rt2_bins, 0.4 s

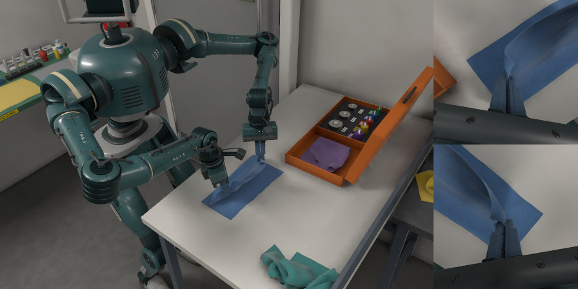R 413 1 63, 15 17 -97, 75 -66 0, 2. L 414 180 62, 14 -17 -98, -75 -66 1, 3. Base. Camera 968 -587 879, -55 56 -62, 76 64 -9

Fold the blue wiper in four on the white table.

0 131 129 127 125 131 126 255 130 128 126 131 130 132 245 128 128 128
